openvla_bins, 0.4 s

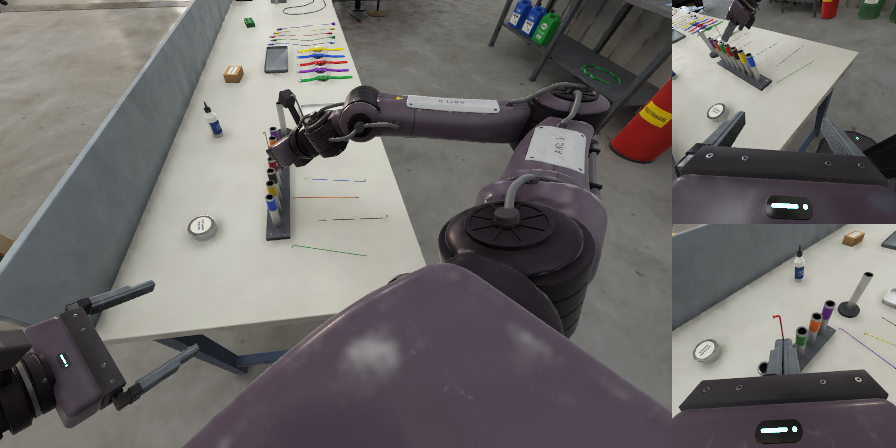R -153 -176 633, -66 -5 75, 59 -65 48, 1. L -247 139 374, 50 -20 84, 68 70 -23, 110. Camera 552, 0 -59 -80

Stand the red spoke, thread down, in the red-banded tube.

128 128 128 128 128 128 40 128 128 128 128 128 128 255
